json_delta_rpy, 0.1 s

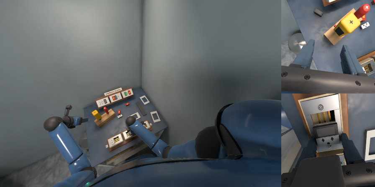R 380 -30 65, 1 0 -100, 99 17 1, 58. L 511 316 259, 46 -19 -87, -39 -92 0, 58. Base. Camera 103 -22 932, 60 -18 -78, -28 -96 0

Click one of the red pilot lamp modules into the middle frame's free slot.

{"right": {"position": {"x": 2.6, "y": 1.2, "z": 7.0}, "rotation": {"roll": 0.1, "pitch": 0.5, "yaw": -0.5}}}
